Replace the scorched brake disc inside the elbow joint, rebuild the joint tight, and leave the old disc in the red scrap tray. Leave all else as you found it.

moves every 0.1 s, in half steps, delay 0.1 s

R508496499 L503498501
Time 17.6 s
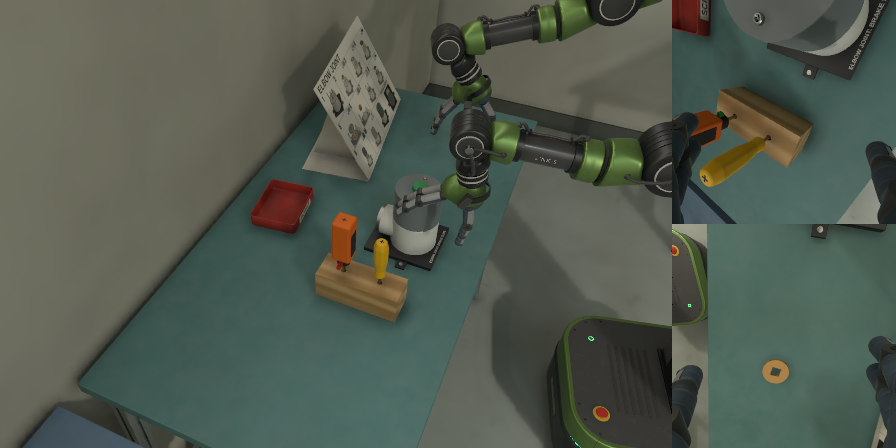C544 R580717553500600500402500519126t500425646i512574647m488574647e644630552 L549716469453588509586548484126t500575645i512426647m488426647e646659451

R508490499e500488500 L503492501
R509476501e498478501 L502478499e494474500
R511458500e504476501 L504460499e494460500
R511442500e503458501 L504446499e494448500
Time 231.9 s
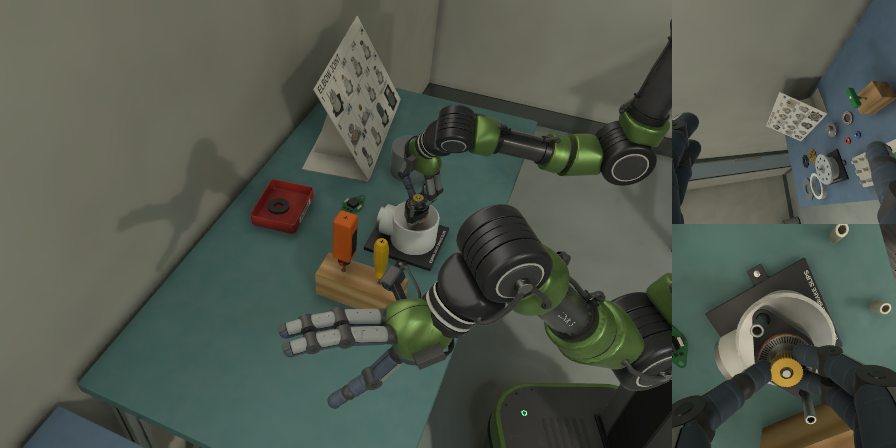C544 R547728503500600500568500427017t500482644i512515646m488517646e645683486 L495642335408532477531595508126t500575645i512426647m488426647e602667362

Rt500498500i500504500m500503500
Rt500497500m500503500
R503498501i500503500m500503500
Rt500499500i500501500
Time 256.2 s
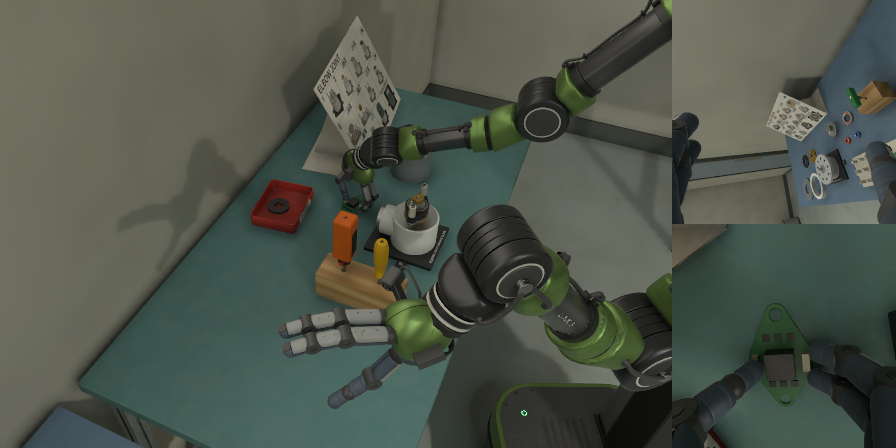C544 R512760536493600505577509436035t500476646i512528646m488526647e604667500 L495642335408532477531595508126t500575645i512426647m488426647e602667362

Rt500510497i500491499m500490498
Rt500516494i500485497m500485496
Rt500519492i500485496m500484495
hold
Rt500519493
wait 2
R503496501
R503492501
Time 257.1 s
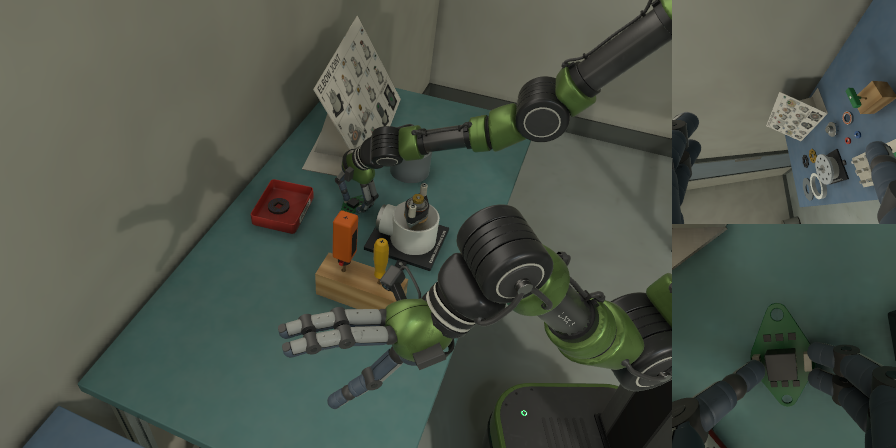C544 R512760536493600505577509436033t500476645i512527646m488526646e604667500 L495642335408532477531595508126t500575645i512426647m488426647e602667362

R503484501t500516494i500487497m500486496
R502476499t500513495i500490497m500488497
R504480499
Rt500513496
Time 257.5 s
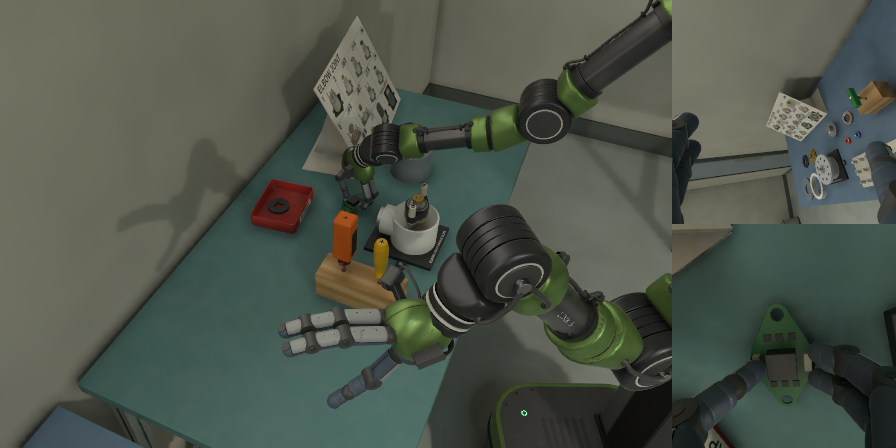C544 R512757536493600505577509436033t500476645i512527646m488526646e606668500 L495642335408532477531595508126t500575645i512426647m488426647e602667362

hold
hold
hold
R502482499t500511497i500492499m500490498
R504466499500498500500t500510497i500493498m500491498
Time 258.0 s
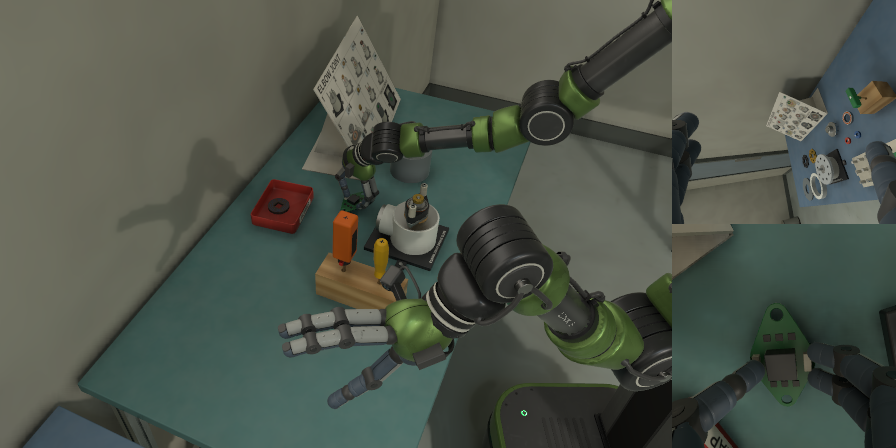C544 R512757536493600505577509436033t500476645i512527646m488526646e607669500 L495642335408532477531595508126t500575645i512426647m488426647e602667362

R507444495500496500500t500509498i500494499m500492499
R514428491500494500500t500508498m500493498
R518418485500492500500t500507498i500495499
R524418479500492500500t500508498i500494499
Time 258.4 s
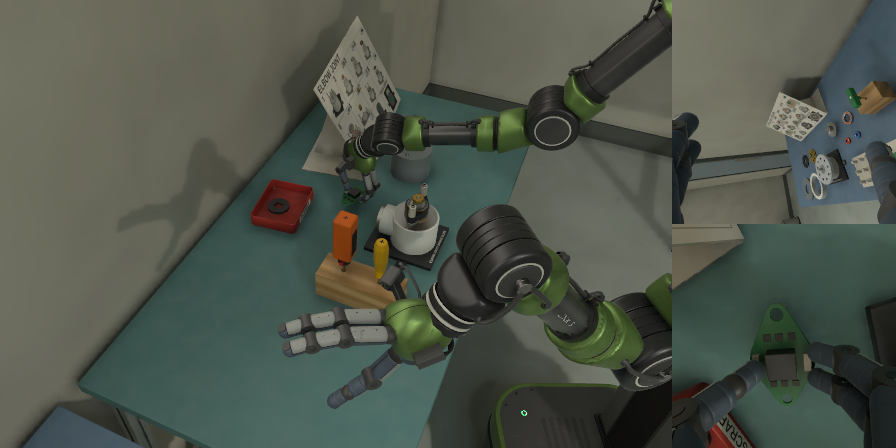C544 R513747535492600505578509438033t500476645i512527646m488526647e613673498 L495642335408532477531595508126t500575645i512426647m488426647e602667362

R533420473500490500500t500509498m500492498
R539424467500490500500t500510497i500493498
R545430460500490500500t500509497
R548436457500490500500
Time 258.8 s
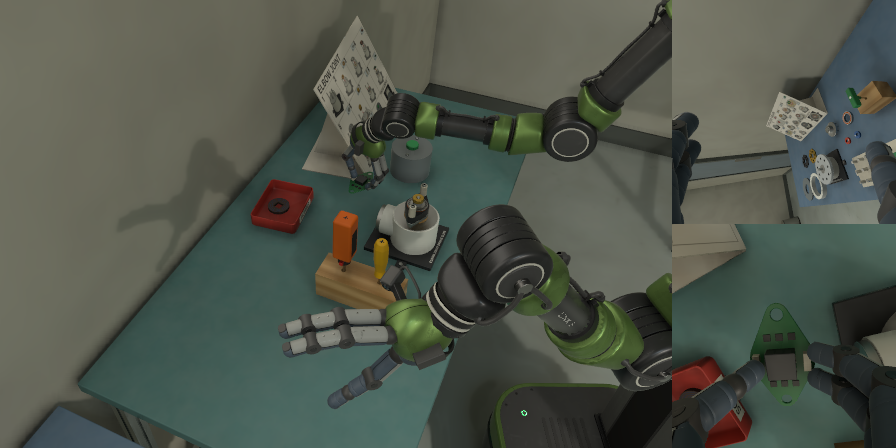C544 R518734530492600505581510443033t500476645i512526646m488526647e622677495 L495642335408532477531595508126t500575645i512426647m488426647e602667362

R553444453499490498500
R554448451499490498500
R558454447497490499500
R559460447498490501500
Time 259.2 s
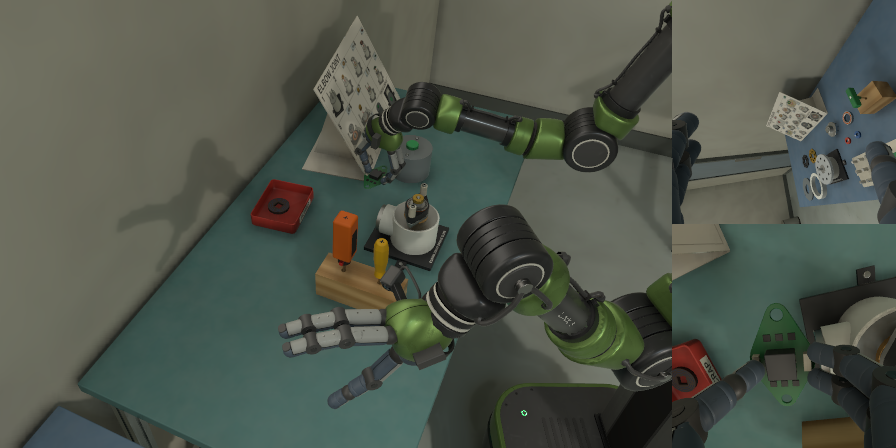C544 R527724522492600505585510448033t500476645i512527646m488526647e632681491 L495642335408532477531595508126t500575645i512426647m488426647e602667362

R563466445500490500500
R564470443500490500500
R566476442499490498500
R566484442497490499500
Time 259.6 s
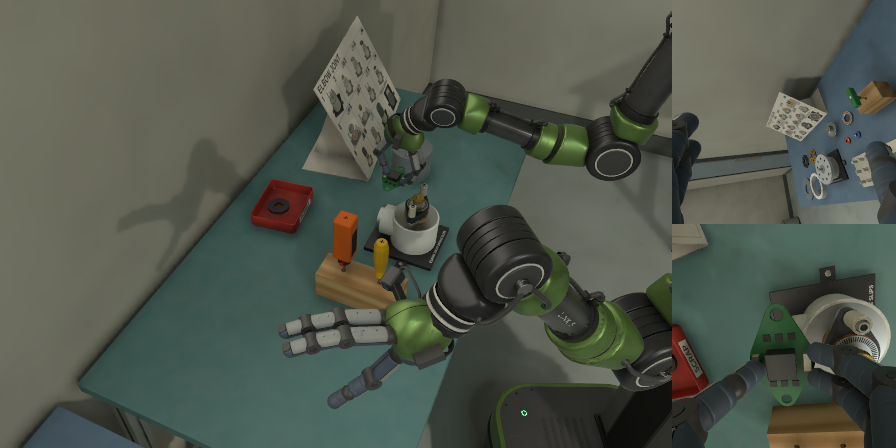C544 R537718512491599504588510453033t500476645i512527646m488526647e643683488 L495642335408532477531595508126t500575645i512426647m488426647e602667362

R559496447
R550506456500494500500
R532512471t500507498i500495499m500493498
R517514488t500506499i500496500m500495499
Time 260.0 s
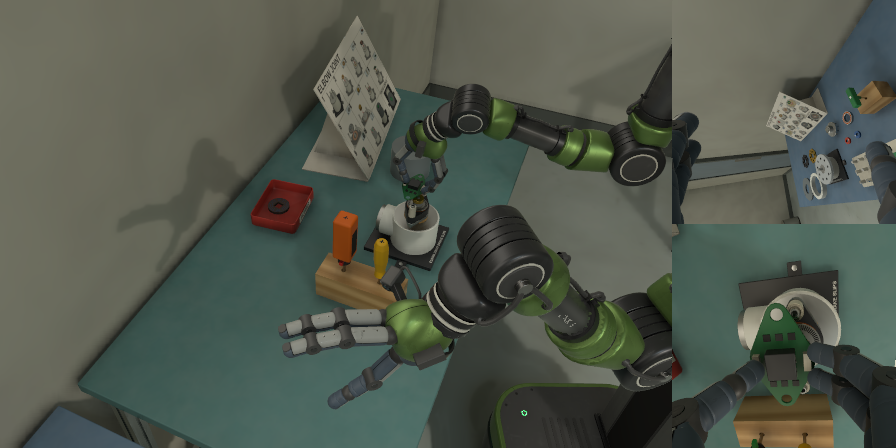C544 R547718503491600504590510457033t500476645i512527646m488526647e652684486 L495642335408532477531595508126t500575645i512426647m488426647e602667362

R505510496
Ri500496499
R503502501m500496499
Rt500503499i500497499m500496499
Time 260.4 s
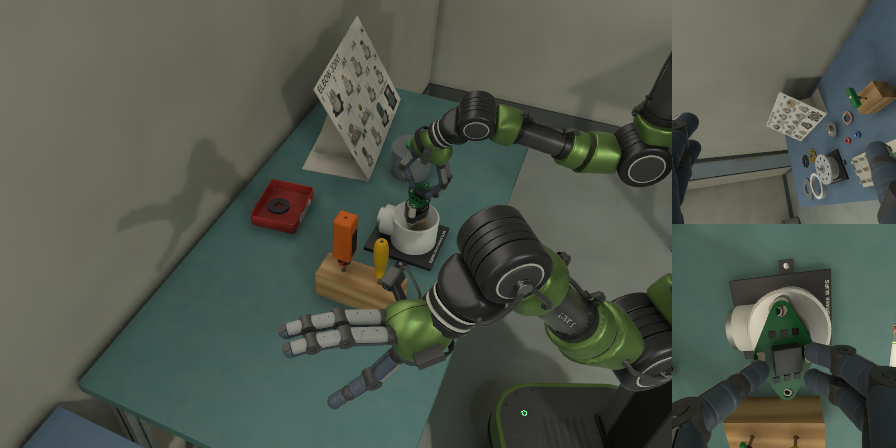C544 R548719502491600504590510457025t500481644i512523646m488522646e653684486 L495642335408532477531595508126t500575645i512426647m488426647e602666362

R503500501t500504499i500497500m500496500
Rt500505499i500496500m500496500
Rt500505499i500496500m500496500
Rt500505499i500495499m500495499
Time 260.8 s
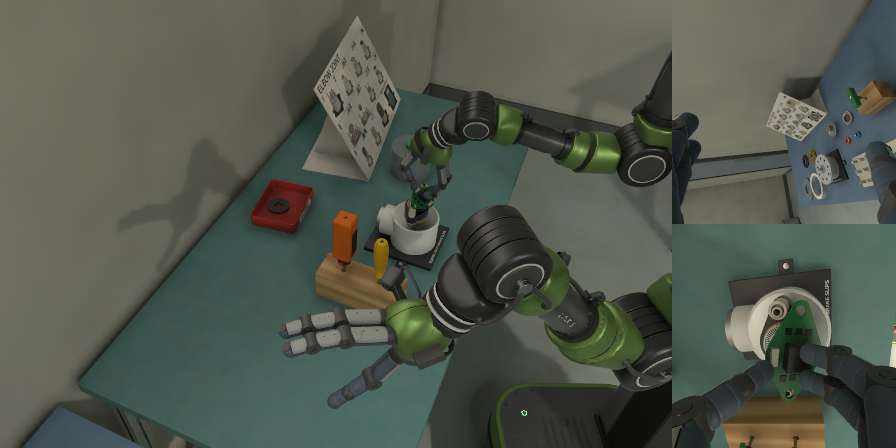C544 R548720502491600504590510457016t500485643i512520645m488518646e653684486 L495642335408532477531595508126t500575645i512426647m488426647e602667362

Rt500500502i500498501m500498501
Ri500498501m500498501
Rt500500502i500498501m500498501
Rt500503501i500497501m500496501
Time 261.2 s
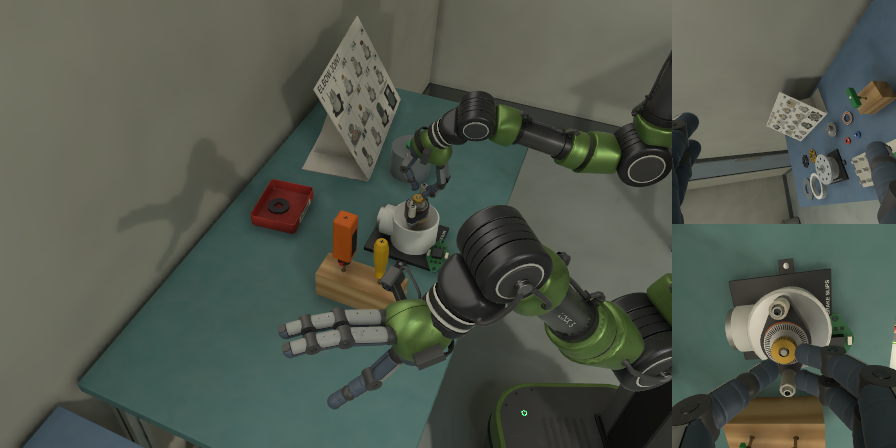C544 R548720502491600504590510457012t500486645i512517646m488515646e653684486 L495642335408532477531595508126t500575645i512426647m488426647e602667362

Ri500496500m500496500
Rt500504500i500496500m500495500
Rt500505500i500495500m500495500
Rt500505500i500495500m500495500
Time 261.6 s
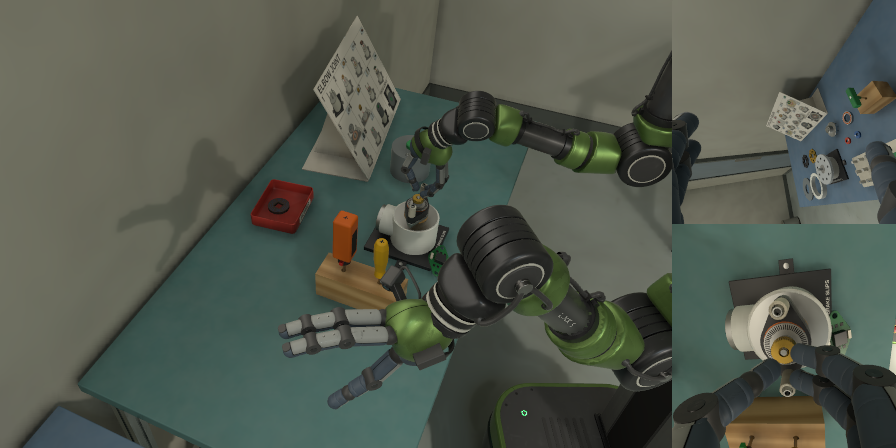C544 R548720502491600504590510457004t500490645i512513646m488510647e653684486 L495642335408532477531595508126t500575645i512426647m488426647e602667362

R504498499t500493500i500502500m500505500
R512490491501498502500t500483500i500512500m500515500
R523482481502498506500t500477500i500519500m500522500
R540484464505496509500i500516500
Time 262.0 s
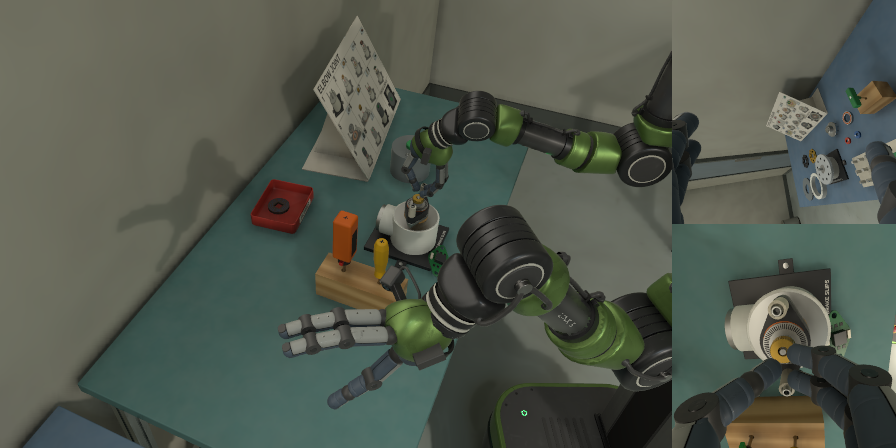C544 R548719501491599504590510458017t500482646i512516647m488516647e655684486 L495642335408532477531595508126t500575645i512426647m488426647e602667362

R555496446507494514500
R568524435511490517500
R571550432512490521500
R564578441513488523500
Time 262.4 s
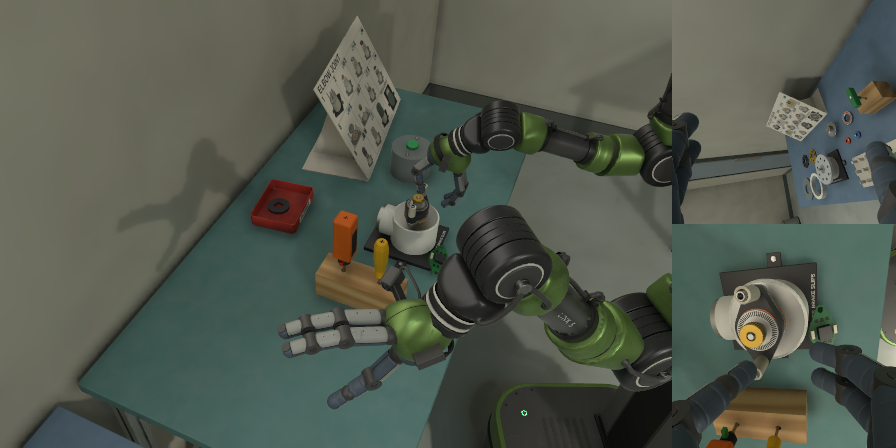C544 R557720492482598508590520462043t500469645i512529647m488529647e671683487 L495642335408532477531595508126t500575645i512426647m488426647e602667362

R551594452513488523500
R537604467512488521500
R524604479509490520500
R516590486508490516500
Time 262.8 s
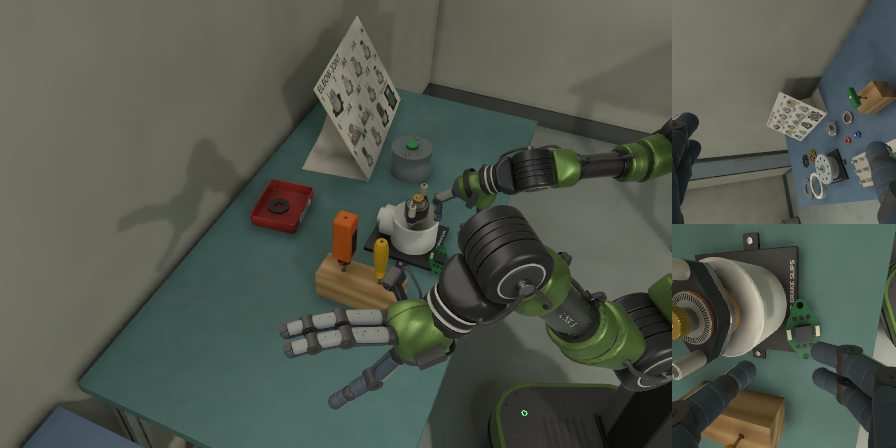C544 R565735484469594515589534470043t500469645i512529647m488530647e682680493 L495642335408532477531595508126t500575645i512426647m488426647e602666362

R510572492504492511500
R503548497503496508500
R501530502
R499514503
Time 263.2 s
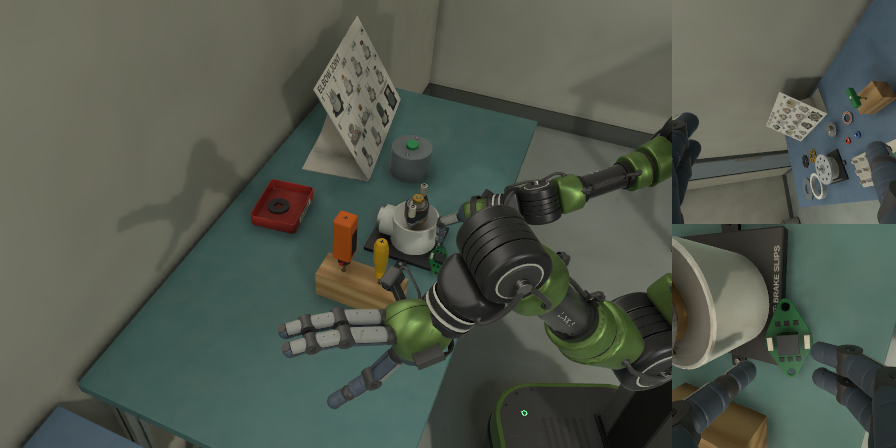C544 R566747483462591516588541474043t500469645i512529647m488530647e682680494 L495642335408532477531595508126t500575645i512426647m488426647e602666362

hold
hold
hold
R498514501
